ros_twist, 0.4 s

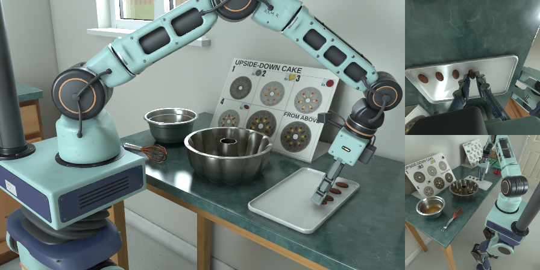R 402 -383 37, -5 33 -94, -99 -15 0, 18. Base. Camera -386 -697 473, 71 62 -34, 66 -75 0

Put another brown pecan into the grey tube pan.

twist: {linear: {x: -0.010, y: 0.051, z: 0.202}, angular: {x: 0.01, y: 0.02, z: 0.93}}
gripper: {position: 0.016}
cmd_vel: {linear: {x: 0.000, y: 0.000}, angular: {z: 0.000}}
